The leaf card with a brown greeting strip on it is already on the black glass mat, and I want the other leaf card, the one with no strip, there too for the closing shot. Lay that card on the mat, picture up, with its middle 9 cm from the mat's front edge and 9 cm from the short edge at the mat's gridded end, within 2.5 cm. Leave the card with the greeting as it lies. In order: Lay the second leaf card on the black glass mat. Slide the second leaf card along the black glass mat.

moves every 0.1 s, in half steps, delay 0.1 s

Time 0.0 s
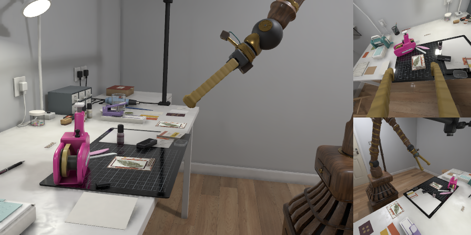C513 R508549515427568487502520598140

hold
R494500508498502499500
R486500520496506498500
R477500545494514495500
R470502574489520491500
R470504594485524489500
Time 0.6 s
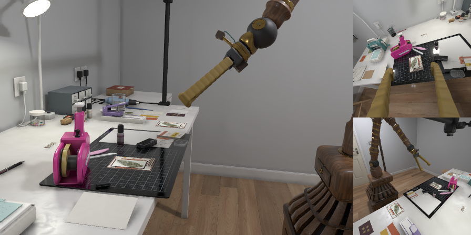C513 R504549525429570490511525596140

R478504604485528489500
R490504608485528489500
R498508609484528491500
R507510609484528491500
R516512609486526491500
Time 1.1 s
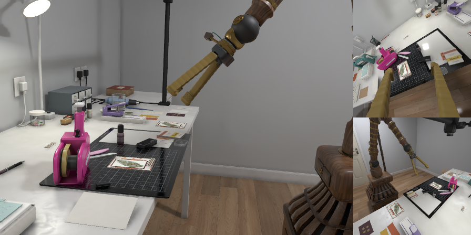C513 R502551554434575495537538585140

R521514607486526491500
R523518608486526491500
R527520605486526491500
R529522604486528491500
R533522601485528493500
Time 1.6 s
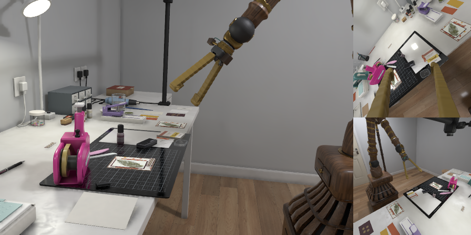C513 R508554580439579497556546569140

R535526602485528493500
R533528601487528494500
R534534599487528494500
R534536597487528494500
R533538597486530496500
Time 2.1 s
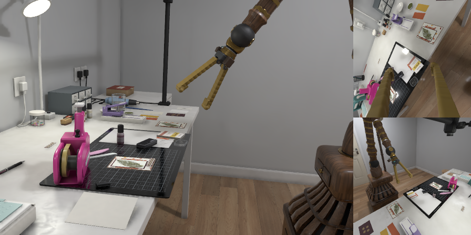C513 R519563610443582500574552543140

R531542596488530497500
R527546594488530497500
R524552592488532497500
R520556591488532497500
R513562585490530498500
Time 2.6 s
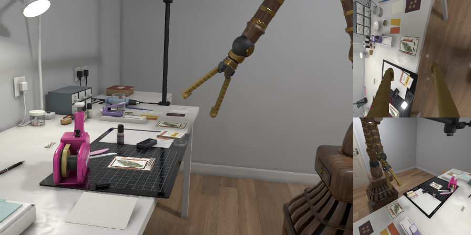C513 R527577635446584504583554513140

R506566582490530498500
R496572575490528498500
R488578565491526496500
R481574551495520497500
R479562536497512497500
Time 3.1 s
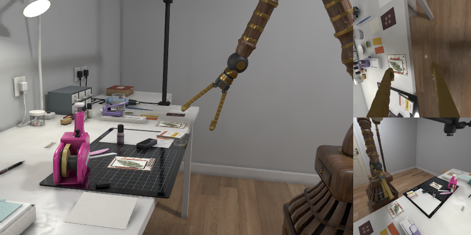C513 R526597653449585508585552487140

R483546523499506497500
R488530512
R492514507501502498500
hold
hold
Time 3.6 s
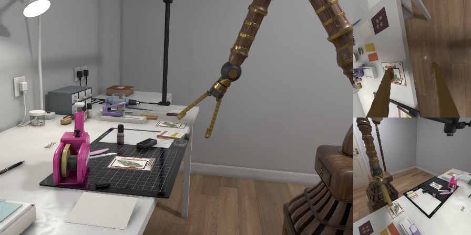C513 R523605657451587509585550484140

hold
hold
R500500500
R497502501
R493504501
R491506500
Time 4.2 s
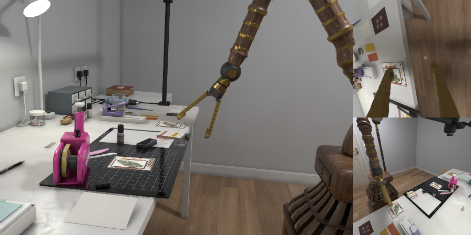C513 R522606657451587509585550484140

R491506500
R490506502
R490506502
R491506500
R493506501
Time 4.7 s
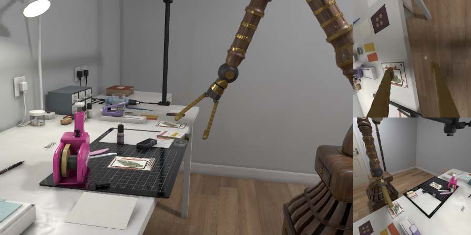C513 R519607657451587509585550484140

R495508502
R497510501
R500510500
R500510500
R500510500
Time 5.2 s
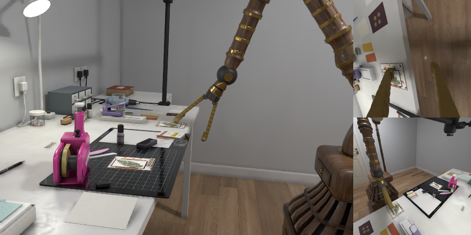C513 R519610658451587509585550484140

R500510500
R500512500
R502514501
R498498499
hold
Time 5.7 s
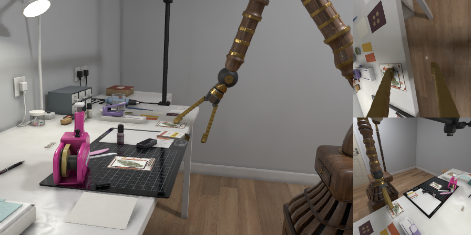C513 R519611658449586509584551485140

hold
R500502500
hold
hold
R510502498
R521502497
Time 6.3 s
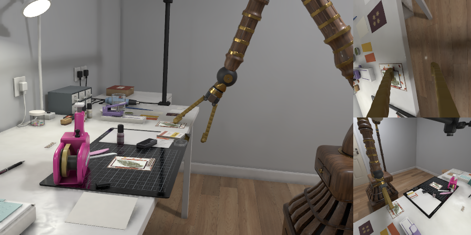C513 R518611658450586509585550484140

R536502494
R547502493
R550500492
R547500493
R536502494
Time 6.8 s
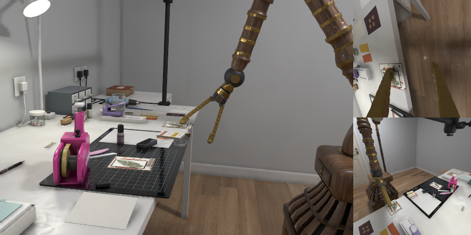C513 R529611656450586509585551485140

R524502496
hold
hold
hold
R498494499502496505500
